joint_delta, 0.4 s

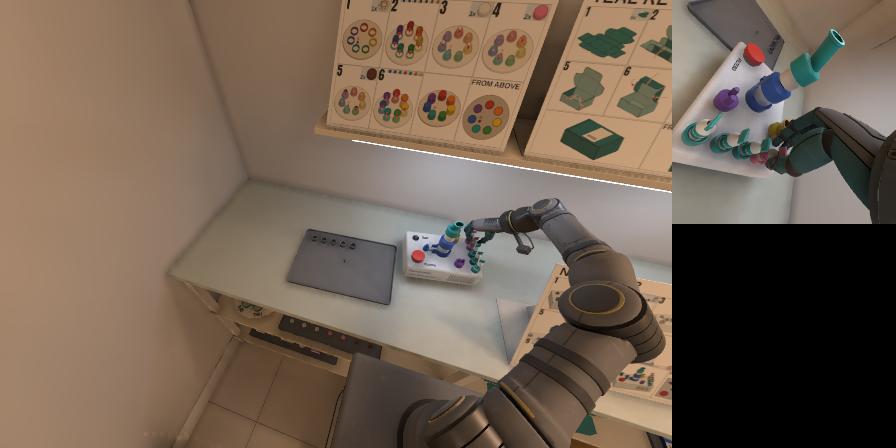R joints 44 64 46 60 -5 59 -95, 603 -96 115, 15 -7 -99, 29 96 -3, 14, tips 12 23 105, 20 50 106, 5 50 106. Torso joints 586. Base. Head 17 49. Camera 15 181 735, 63 19 -75, 29 -96 0

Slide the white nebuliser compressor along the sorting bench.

R500472506490507531516507t501499499i500507500m500506500 B500500500
